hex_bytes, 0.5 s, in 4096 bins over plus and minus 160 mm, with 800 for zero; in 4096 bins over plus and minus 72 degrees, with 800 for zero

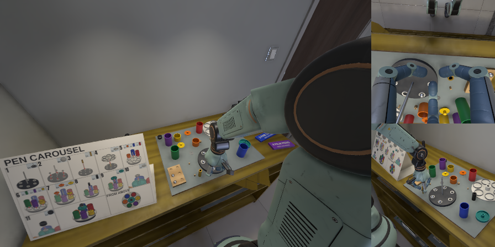R 133 552 332, 1 100 0, -100 1 9, 25, tips 0 -21 132, 17 10 132, -18 10 132. Base. Camera 649, 0 62 78, 100 0 0

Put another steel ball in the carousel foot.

8CFD488B0800800800D2F800800800800800800800800800800800800
